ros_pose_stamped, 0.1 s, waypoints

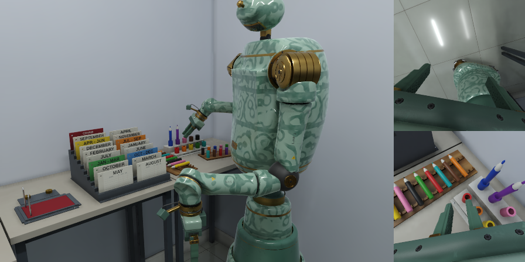R 253 -558 930, 63 -15 -77, 5 -97 24, 26. L 355 247 775, 0 0 -100, 0 -100 0, 110. Base. Camera 474 1031 1321, -17 -96 -23, -98 18 -1
right_pose: {position: {x: 0.2532, y: -0.5579, z: 0.9304}, orientation: {x: 0.937, y: 0.066, z: 0.326, w: 0.105}}
right_gripper: {position: 0.0256}
left_pose: {position: {x: 0.3546, y: 0.2472, z: 0.7746}, orientation: {x: 1.000, y: 0.000, z: 0.000, w: 0.000}}
left_gripper: {position: 0.1100}
base: {forward: 0.0000, left: 0.0000, turn_left: 0.000}

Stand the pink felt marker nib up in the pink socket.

right_pose: {position: {x: 0.2783, y: -0.5005, z: 0.9080}, orientation: {x: 0.967, y: 0.129, z: 0.192, w: 0.103}}
left_pose: {position: {x: 0.3545, y: 0.2473, z: 0.7744}, orientation: {x: 1.000, y: 0.000, z: 0.000, w: 0.000}}
base: {forward: -0.0001, left: 0.0000, turn_left: 0.000}
